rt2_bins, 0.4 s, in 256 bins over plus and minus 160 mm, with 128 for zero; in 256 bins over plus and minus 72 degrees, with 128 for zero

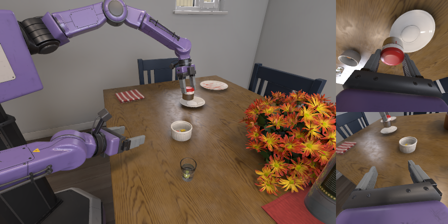R 458 202 89, 16 91 -38, 99 -17 0, 86. L 529 629 114, 25 -13 -96, 44 90 0, 60. Camera 760 -158 431, -36 80 -49, 91 41 0

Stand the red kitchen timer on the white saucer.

0 128 128 128 128 128 128 22 133 162 112 129 128 180 114
